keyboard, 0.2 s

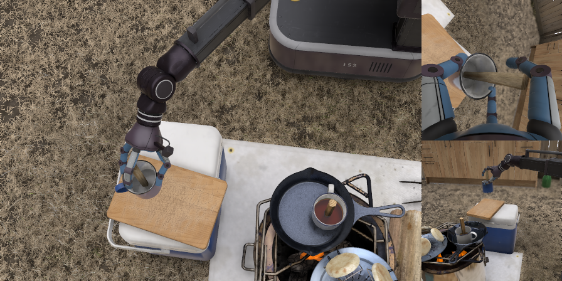R -309 1319 354, -29 59 -75, -91 -40 4, 79, tips 0 -55 146, 33 19 146, -44 25 147. Camera 1896, -9 94 32, 100 9 0

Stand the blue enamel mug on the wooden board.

> a15 w2 e2 x15
